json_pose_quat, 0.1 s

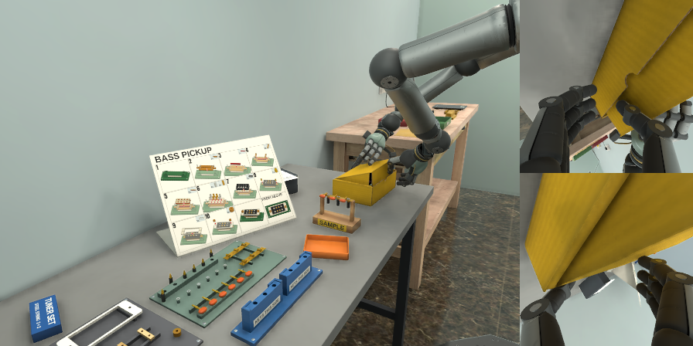R 610 -125 99, 22 80 -57, -63 56 54, 92, tips 0 -56 145, 23 54 147, 0 54 147, -23 54 146. L 463 -104 79, 60 -41 -69, 80 26 54, 30, tips 0 24 145, 23 -23 146, 0 -23 147, -23 -23 147. Base. Camera 112 1217 516, 57 -76 -31, -81 -59 -4
{"right": {"position": [0.610, -0.125, 0.099], "rotation": [0.249, -0.258, 0.846, 0.394], "gripper": 0.092, "thumb": [0.000, -0.056, 0.145], "index": [0.023, 0.054, 0.147], "middle": [0.000, 0.054, 0.147], "ring": [-0.023, 0.054, 0.146]}, "left": {"position": [0.463, -0.104, 0.079], "rotation": [0.394, 0.607, 0.689, 0.047], "gripper": 0.030, "thumb": [0.000, 0.024, 0.145], "index": [0.023, -0.023, 0.146], "middle": [0.000, -0.023, 0.147], "ring": [-0.023, -0.023, 0.147]}, "base": [0.000, 0.000, 0.000]}

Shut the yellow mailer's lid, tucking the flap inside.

{"right": {"position": [0.610, -0.124, 0.097], "rotation": [0.261, -0.269, 0.842, 0.388]}, "left": {"position": [0.461, -0.097, 0.084], "rotation": [0.364, 0.608, 0.704, 0.046], "gripper": 0.037, "thumb": [0.000, 0.031, 0.145], "index": [0.023, -0.024, 0.147], "middle": [0.000, -0.024, 0.147]}}
